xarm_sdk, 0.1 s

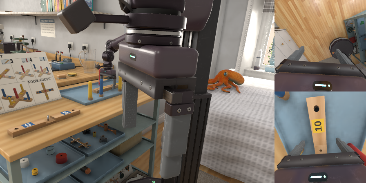R 107 -631 33, 0 0 -100, 50 -86 0, 109. L 375 519 284, 0 1 -100, 0 -100 -1, 110. Base. Camera 487 731 419, -39 -87 -29, -92 39 6
right.set_servo_cartesian([106.6, -631.3, 32.8, -179.8, -0.1, 30.2])
right.set_gripper_position(840)
left.set_servo_cartesian([375.1, 518.8, 284.4, -179.6, 0.0, -0.1])
left.set_gripper_position(850)
base.move(0.0, 0.0, 0.0)

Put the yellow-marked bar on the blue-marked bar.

right.set_servo_cartesian([106.7, -631.4, 21.4, -180.1, 0.0, 30.2])
right.set_gripper_position(564)
left.set_servo_cartesian([375.0, 519.0, 284.3, -179.6, -0.1, -0.1])
base.move(-0.1, 0.0, 0.0)
